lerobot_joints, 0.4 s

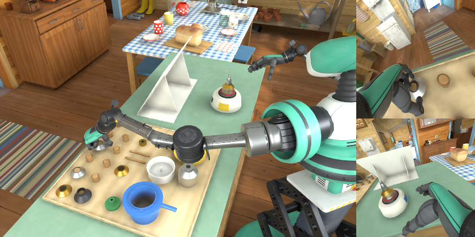R joints 67 37 -39 84 -84 63 -161, 612 -72 139, -27 71 -65, 92 39 4, 96, tips 15 -12 123, 21 106 124, 4 106 125, -13 107 122, -28 104 102. L joints 68 74 -50 44 65 -57 38, 498 768 16, 7 -10 -99, -43 -90 6, 35, tips 15 -12 111, 15 -81 112, 6 -43 74, -10 -40 66, -21 -39 60. Torso joints 166. Base. Camera -422 748 858, 73 -27 -63, -35 -94 0
{"right_j1.pos": 67.1, "right_j2.pos": 37.4, "right_j3.pos": -39.5, "right_j4.pos": 84.0, "right_j5.pos": -84.3, "right_j6.pos": 63.0, "right_j7.pos": -161.0, "right_grip.pos": 100, "right_thumb_x.pos": 15.0, "right_thumb_y.pos": -12.0, "right_thumb_z.pos": 123.1, "right_index_x.pos": 21.1, "right_index_y.pos": 105.7, "right_index_z.pos": 124.2, "right_middle_x.pos": 4.0, "right_middle_y.pos": 106.2, "right_middle_z.pos": 125.3, "right_ring_x.pos": -12.5, "right_ring_y.pos": 106.7, "right_ring_z.pos": 121.6, "right_little_x.pos": -28.1, "right_little_y.pos": 104.4, "right_little_z.pos": 102.2, "left_j1.pos": 68.0, "left_j2.pos": 74.1, "left_j3.pos": -49.9, "left_j4.pos": 43.8, "left_j5.pos": 64.6, "left_j6.pos": -56.8, "left_j7.pos": 38.1, "left_grip.pos": 37, "left_thumb_x.pos": 15.0, "left_thumb_y.pos": -11.9, "left_thumb_z.pos": 111.5, "left_index_x.pos": 15.0, "left_index_y.pos": -81.3, "left_index_z.pos": 112.3, "left_middle_x.pos": 6.2, "left_middle_y.pos": -43.4, "left_middle_z.pos": 74.1, "left_ring_x.pos": -10.0, "left_ring_y.pos": -40.3, "left_ring_z.pos": 65.8, "left_little_x.pos": -20.9, "left_little_y.pos": -38.8, "left_little_z.pos": 59.6, "t1.pos": 166.4, "forward.pos": 0.0, "left.pos": 0.0, "turn_left.pos": 0.0}

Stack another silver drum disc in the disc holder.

{"right_j1.pos": 67.2, "right_j2.pos": 37.4, "right_j3.pos": -39.5, "right_j4.pos": 83.9, "right_j5.pos": -84.4, "right_j6.pos": 63.0, "right_j7.pos": -160.9, "right_grip.pos": 100, "right_thumb_x.pos": 14.9, "right_thumb_y.pos": -11.9, "right_thumb_z.pos": 123.1, "right_index_x.pos": 21.1, "right_index_y.pos": 105.6, "right_index_z.pos": 124.3, "right_middle_x.pos": 3.9, "right_middle_y.pos": 106.2, "right_middle_z.pos": 125.3, "right_ring_x.pos": -12.6, "right_ring_y.pos": 106.7, "right_ring_z.pos": 121.6, "right_little_x.pos": -28.2, "right_little_y.pos": 104.3, "right_little_z.pos": 102.2, "left_j1.pos": 68.0, "left_j2.pos": 74.0, "left_j3.pos": -49.9, "left_j4.pos": 43.6, "left_j5.pos": 64.7, "left_j6.pos": -56.7, "left_j7.pos": 38.0, "left_grip.pos": 18, "left_thumb_x.pos": 15.1, "left_thumb_y.pos": -18.1, "left_thumb_z.pos": 110.9, "left_index_x.pos": 15.8, "left_index_y.pos": -75.8, "left_index_z.pos": 110.5, "left_middle_x.pos": 6.2, "left_middle_y.pos": -43.3, "left_middle_z.pos": 72.5, "left_ring_x.pos": -10.0, "left_ring_y.pos": -40.3, "left_ring_z.pos": 65.5, "left_little_x.pos": -20.9, "left_little_y.pos": -39.3, "left_little_z.pos": 58.1, "t1.pos": 166.3, "forward.pos": 0.0, "left.pos": 0.0, "turn_left.pos": 0.0}
